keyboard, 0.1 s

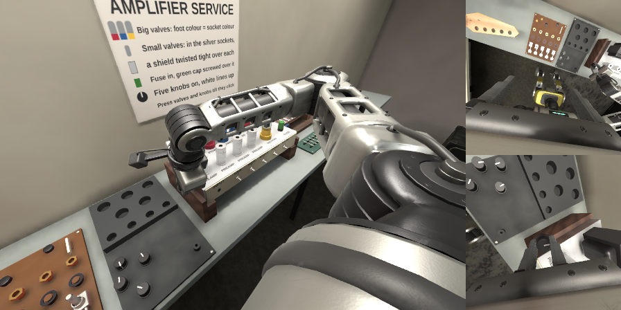R -126 339 312, -26 93 26, -49 -36 79, 24. L -351 -81 22, 0 100 0, 67 0 74, 110. Base. Head -48 38. Camera 497, 0 61 79, 100 0 0

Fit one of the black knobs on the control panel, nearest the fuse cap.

R> d11 r16 w13 i2 j2 x24
